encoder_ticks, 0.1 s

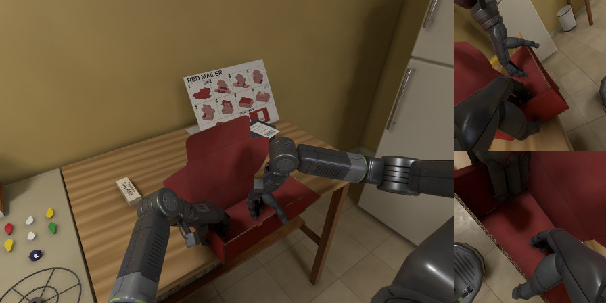R joints 51 20 -60 93 45 -93 37, 438 -57 877, -39 -14 -91, 85 31 -42, 89, tips 16 -6 124, 21 95 126, 4 100 124, -13 95 121, -27 95 107. L joints 44 34 -48 86 87 -70 -55, 464 110 879, 1 -11 -99, -8 99 -11, 36, tips 15 -23 124, 21 -72 125, 4 -74 125, -13 -72 121, -28 -72 109. Torso joints 352. Base. Camera 31 328 1496, 70 -43 -57, -53 -85 -2
2626,2280,1370,3107,2565,986,2468,89,16,-6,124,21,95,126,4,100,124,-13,95,121,-27,95,107,2545,2438,1507,3024,3034,1256,1421,36,15,-23,124,21,-72,125,4,-74,125,-13,-72,121,-28,-72,109,352,0,0,2048

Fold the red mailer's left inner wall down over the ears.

2622,2277,1365,3091,2574,980,2463,89,15,-5,124,21,98,125,4,100,125,-13,94,121,-28,96,107,2562,2430,1483,3023,2998,1241,1451,29,15,-27,123,21,-68,125,4,-73,125,-13,-72,121,-28,-70,109,351,0,0,2048
